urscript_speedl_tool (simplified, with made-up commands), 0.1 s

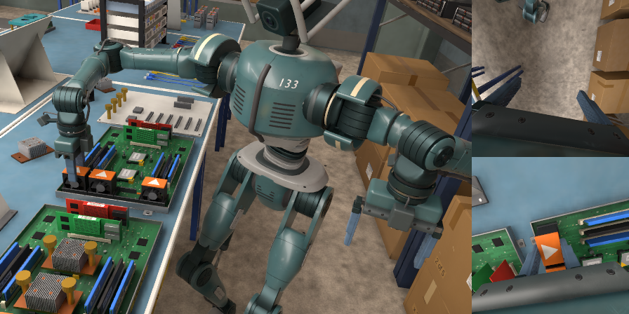R -351 620 898, 0 100 1, 9 -1 100, 37. L 316 461 526, 0 100 0, 94 0 -35, 110. Base. Camera 679, 6 50 86, 99 -12 0

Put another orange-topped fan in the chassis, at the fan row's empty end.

right: speedl(in_tool([0.000, 0.000, 0.015, 0.00, 0.00, 0.00]), a=5)
right: rq_move(191)
left: speedl(in_tool([0.000, 0.000, 0.000, 0.00, 0.00, 0.00]), a=5)
left: rq_move(0)
set_base([0.000, 0.000, 0.00])
